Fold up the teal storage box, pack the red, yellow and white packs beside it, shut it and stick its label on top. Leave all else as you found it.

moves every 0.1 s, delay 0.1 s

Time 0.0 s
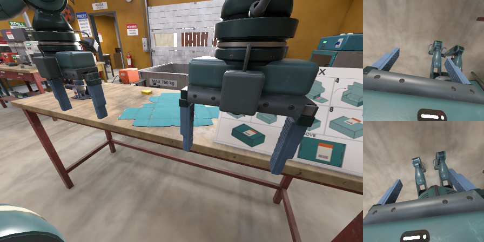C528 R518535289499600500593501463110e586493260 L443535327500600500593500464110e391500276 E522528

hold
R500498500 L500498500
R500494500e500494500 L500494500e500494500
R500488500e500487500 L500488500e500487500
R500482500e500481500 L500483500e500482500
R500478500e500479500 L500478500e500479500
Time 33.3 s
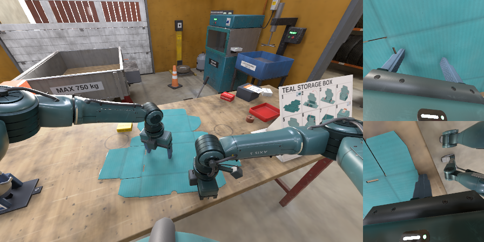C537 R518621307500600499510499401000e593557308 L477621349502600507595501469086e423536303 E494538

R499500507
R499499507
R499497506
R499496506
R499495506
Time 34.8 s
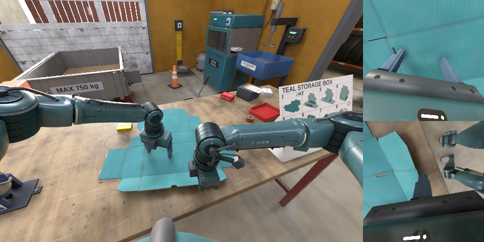C537 R519613309500600499510499401000e593554309 L477621349502600507595501470086e423536303 E494538

R498493511502500501500
R498490514503500501500
R498489516506500501500
R497489519509500501500
R497489522512500502500
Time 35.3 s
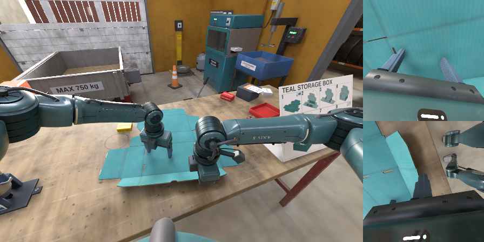C537 R518608313500600505511505401000e593551309 L477621349502600507595501470086e423536303 E494538

R496491526515500502500 L500517499
R496494528517500503500 L500515499
R496499531518500503500 L500513499
R496504533519500503500 L500511499
R496510533518500502500
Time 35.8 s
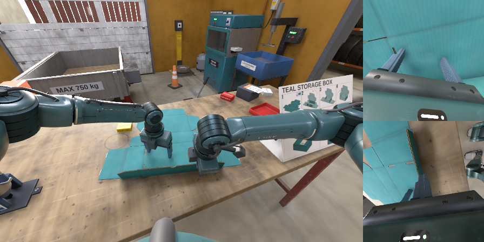C537 R517603325496594534510534407000e593548309 L477621349502600507595501470086e423536302 E494538

R496513531517500502500
R497513526514500502500e497507500
R498514521511500501500e498507500
R499511513e499505500
R500505505501499500500e499500500
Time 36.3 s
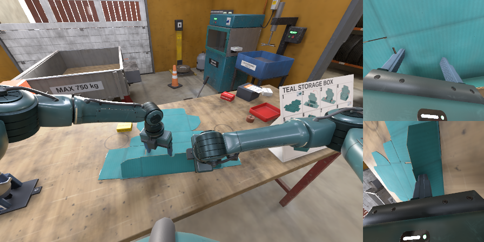C538 R516609336494584554509555417000e593552308 L478621349502600507595501470086e423536302 E494538

R500495497494494496500
R501486492487488491500
R502478486483480488500
R503475478481472486500
R504482467480466487500
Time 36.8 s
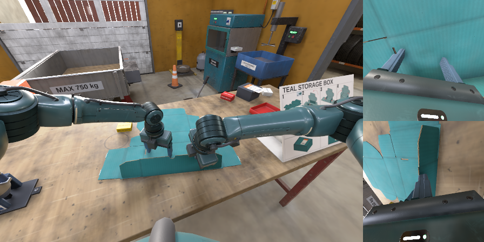C538 R516601330496594533540532414000e593542309 L478620349502600507595501470086e423536302 E494538

R504493460479463488500
R505505459480461491500
R505512464482462495500
R511517478491469503500
R518519492500475512500
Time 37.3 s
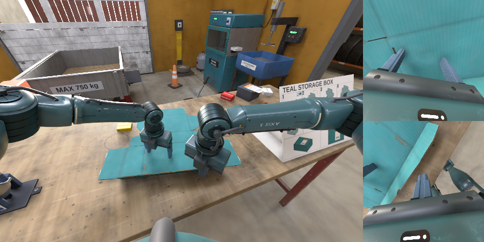C538 R520603311496600502588505453000e596542307 L478620348502600507595501470086e423536302 E494538

R522518500505479517500
R522517502506480518500
R521516505506480517500
R521516509506479517500
R521515512506479517500
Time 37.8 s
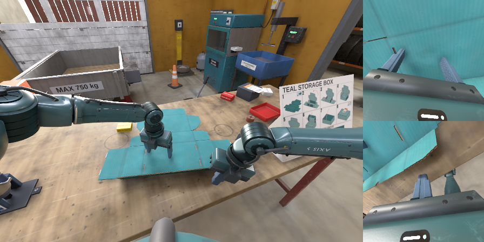C538 R531611313464593505593536490000e620549285 L478620349502600507595501470086e423536302 E494538

R520513512506481516500
R513508508504488510500
R504503504502495504500
hold
hold
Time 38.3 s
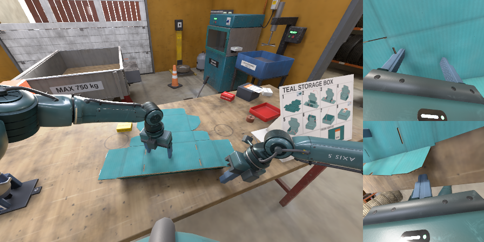C538 R537614316449586503586551510000e626549276 L478620349502600507595501470086e423536302 E494538

R500502509
R500502518500499500500
R500498527
R499492532499499500500
R494489533497498499500e485496524
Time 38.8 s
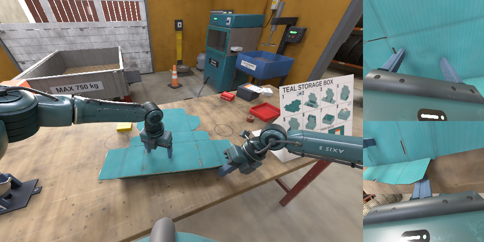C538 R536613325449586502586551510000e623550281 L478620349502600507595501470086e423536302 E494538

R488491530495497499500
R481492526495497499500
R477494521495497499500
R474497514494497499500
R472500508494497499500
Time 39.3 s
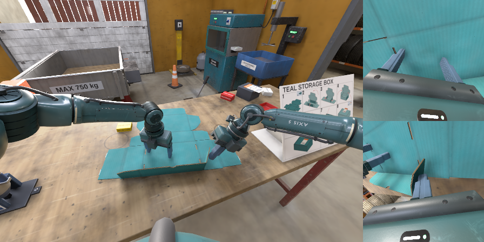C538 R527609337451586490586550511000e611550296 L478620349502600507595501470086e423536302 E494538

R471501500
R474502494499499500500
R477504488
R481507485
R486508485
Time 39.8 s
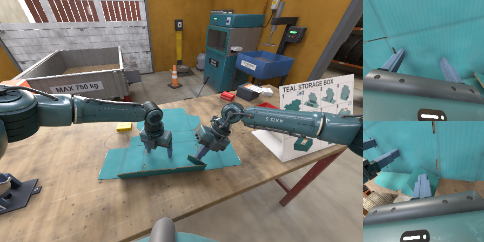C538 R514610333451586487586550511000e603551302 L478620349502600507595501470086e423536302 E494538

R491508486
R494508489
R497507492499500500500
R498505497
R500501501
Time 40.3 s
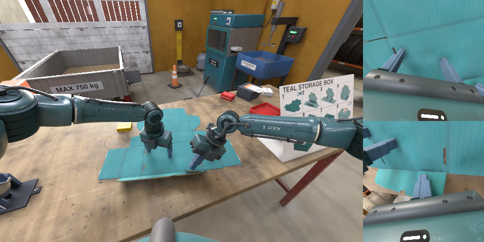C538 R511613327451586486586550510000e603553302 L478620349502600507595501470086e423536302 E494538

R505495510
R513489520
R522488522
R528491518e513492491
R532495510502502500500
